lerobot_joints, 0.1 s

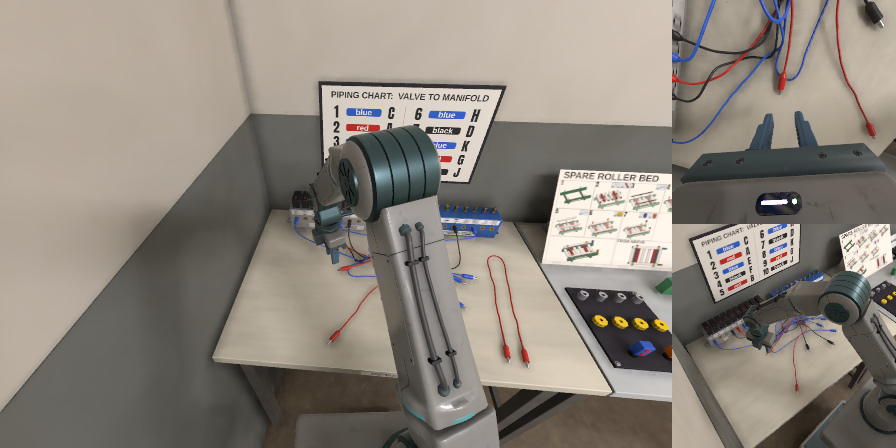R joints -20 34 -3 101 -4 45 -91, 560 145 93, 3 -7 -100, -93 -38 0, 30. Torso joints 508. Base. Camera 7 148 707, 75 -2 -66, -2 -100 0
{"j1.pos": -20.3, "j2.pos": 33.7, "j3.pos": -2.8, "j4.pos": 100.8, "j5.pos": -4.4, "j6.pos": 45.2, "j7.pos": -91.3, "grip.pos": 27, "t1.pos": 507.9, "forward.pos": 0.0, "left.pos": 0.0, "turn_left.pos": 0.0}

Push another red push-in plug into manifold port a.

{"j1.pos": -18.7, "j2.pos": 35.2, "j3.pos": -3.8, "j4.pos": 100.1, "j5.pos": -1.9, "j6.pos": 44.7, "j7.pos": -90.7, "grip.pos": 24, "t1.pos": 507.4, "forward.pos": 0.0, "left.pos": 0.0, "turn_left.pos": 0.0}
